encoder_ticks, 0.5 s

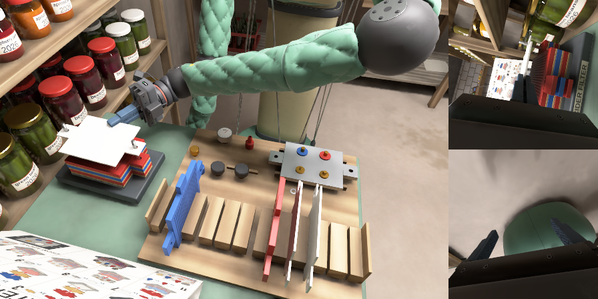R joints 23 -4 126 29 105 48 8, 267 -297 198, -36 34 -87, -87 -46 18, 110. L joints 76 3 -119 97 -22 -78 -152, 731 -281 960, 91 -40 -7, -8 0 -100, 3. Torso joints 815. Base. Camera 1115 158 1441, -62 -25 -74, -37 93 -1
2314,1999,3479,2378,3248,2589,2136,110,2910,2087,696,3153,1803,1161,322,3,815,0,0,2048

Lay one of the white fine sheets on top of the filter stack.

2314,1999,3479,2377,3248,2589,2136,110,2902,2091,707,3149,1845,1193,326,18,815,0,0,2048
